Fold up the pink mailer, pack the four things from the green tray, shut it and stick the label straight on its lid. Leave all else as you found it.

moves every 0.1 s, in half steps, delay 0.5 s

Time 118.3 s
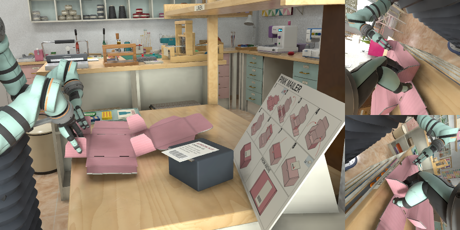C515 R434579462534594506482500598026t513520605i517558605m503558605e381567389 L423579518535594506482500598026t512480605i517442605m504441606e349563574

Rt500506500i500495500m500495500 Lt500494500i500506500m500506500
R498498500t500505500i500495500m500495500 Lt500495500i500506500m500506500
Rt500505500i500495500m500495500 Lt500495500i500506500m500506500
Rt500505500i500495500m500494500 Lt500495500i500506500m500506500
Rt500505500i500495500m500494500 Lt500495500i500506500m500506500
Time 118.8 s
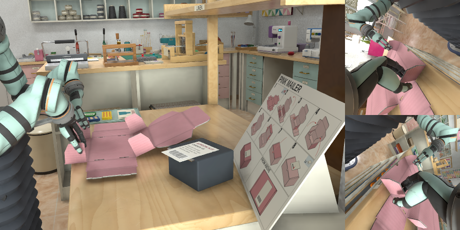C515 R434579462534594506482500598024t513521605i517557605m503558605e381567389 L424579518534594506482500598024t512479605i517443605m504442606e349563574

Rt500505500i500495500m500494500 Lt500495500i500506500m500506500
Rt500505500i500495500m500494500 Lt500494499i500505499m500505499
Rt500501500i500495500m500499500 Lt500492497i500506497m500503498
Rt501514494i500492496m501496497 Lt502480491i499513494m500506496
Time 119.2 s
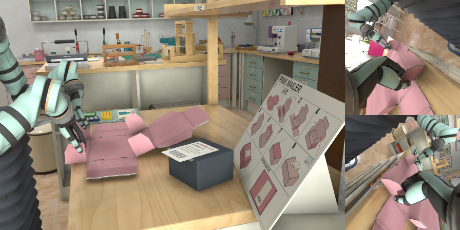C515 R434579462534594506482500598010t513528605i517551605m503551606e381567389 L424579518534594506482500598009t513472605i517450606m504450606e349563574

Rt503526487i499485492m501492495 Lt504469483i498520489m501510494
Rt505534479i499480487m501489493 Lt505467481i498522488m501511493
Rt504532481 Lm500512493
R498498500i497479488m500488493 L498498499
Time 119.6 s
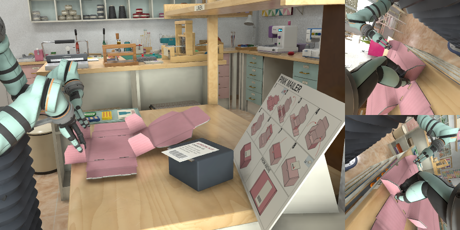C515 R434579462534594506482500598001t513532605i517546606m503545606e381567389 L424579518534594506482500598000t513469605i517455606m504456606e349563574

R499500504 L500500498t504468481m502511494
R500500506498500507500i499479489 L501500498500500508500
R503502503497500519500 L506500499497500519500
R509502502495500530500 L510500500495500528500e548486511
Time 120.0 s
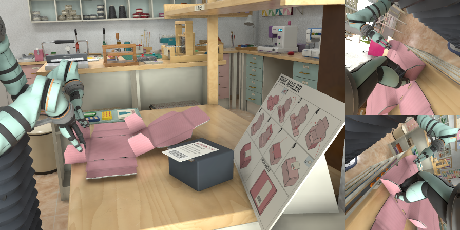C515 R434579462534594506482500598000t513535604i518545605m504544605e381567389 L424579518534594506482500598000t514466604i518456605m505457605e349563574

R513502503494500534500 L513500501496500534500e556482511
R516502504494500534500 L517502502496500534500
R517502504492500535500e558478508 L519502503494500534500
R520504505494500534500e555480513 L521502503494500534500
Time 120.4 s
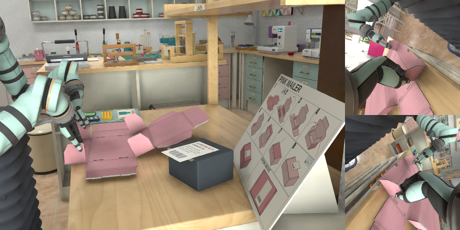C515 R434579463532595506482500598000t514535604i518544605m508544605e382566389 L424579517532595506482500598000t513466604i518457605m502457605e351562574

R522506507494500532500e550480512 L523504502496500532500
R524508506494500526500 L526508504496498526500
R527510508496500517500t505532481i499481489m497487493 L526510504496498517500
R524514506499500504500 L525514502499500504500
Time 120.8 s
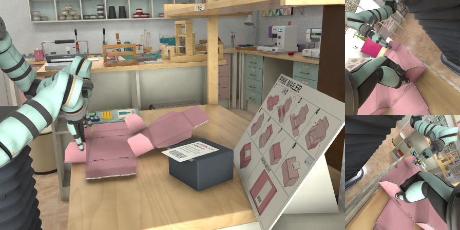C515 R435579464509600502482500598000t513534604i517544605m507544605e395562389 L425579517509600502482500598000t513467604i518457605m501458604e362558577

R522518507501500489500 L523518502502500491500
R520522507505500478500 L519522503505500480500
R517524504505500470500i499481490m500488493 L517526502505500470500
R513524503504500468500 L513526503506500468500
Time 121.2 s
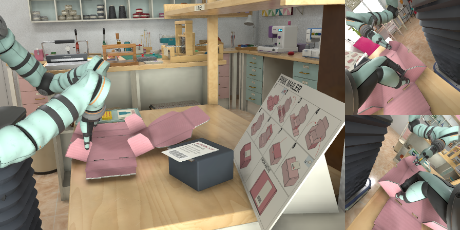C515 R439579465486599497482500598000t513535604i517544605m507544605e407557392 L430579518486599498482500598000t513467604i518457605m501457604e374553578

R509522502504500468500e450532514 L507522504506500468500t503468481m503512493
R506518500504500474500 L504518501506500474500
R504512501 L502514501
R502508501501500496500 L502510501501500496500m501511494
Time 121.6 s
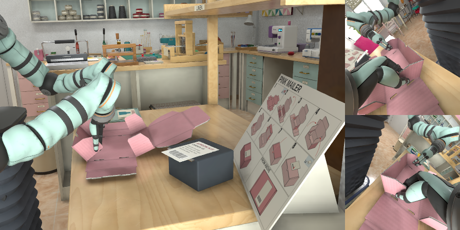C515 R445582467490600499482500598000t513535604i517544604m504544605e407558395 L435582518490600498482500598000t513466604i518457605m501457605e376554576

hold
hold
Lm503512492
R500500500500500498500
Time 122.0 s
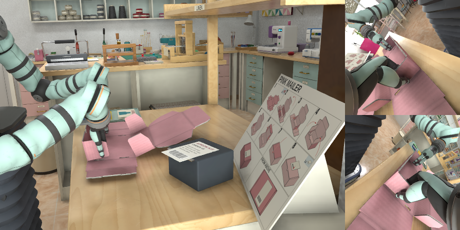C515 R448586467512599502482500598000t514535604i517544604m504544605e399563397 L438586519512599502482500598000t513466604i518457605m504457605e369559573

Lt501483493i499511495m502506497
L498500500t499500500i500501500m498501500
Lt500501500i500499500m497499500
Lt500501500i499498500m498498500
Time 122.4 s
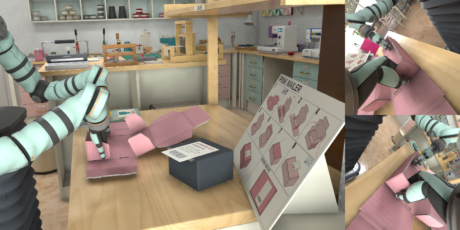C515 R448587467513599502482500598000t514535604i517544604m504544605e398564397 L439587519513599502482500598000t513466604i518457605m501457605e368560572

Lt500501499i500498499m499497499
Lt500502500i500497500m499497500
Lt500508500i500491500m499490500
Lt500512500i499487500m500487500
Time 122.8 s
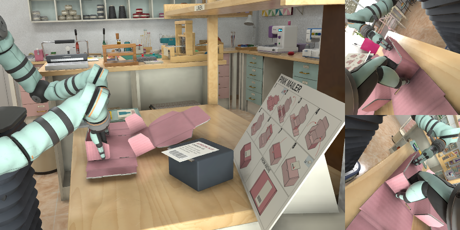C515 R448587467513599502482500598000t514535604i517544604m504544605e398564397 L439587519514599502482500598000t513468605i519457605m503457606e368560572

Lt500509500m501489500
Lm502494500
Lt500501500i500498500m502498500
Rt503531482i499481490
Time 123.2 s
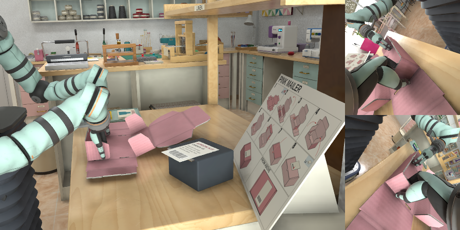C515 R448587467513599502482500598000t514535604i517544604m504544605e398564397 L439587519514599503482500598003t513470604i518454605m501454605e368560572

hold
hold
hold
R498500500
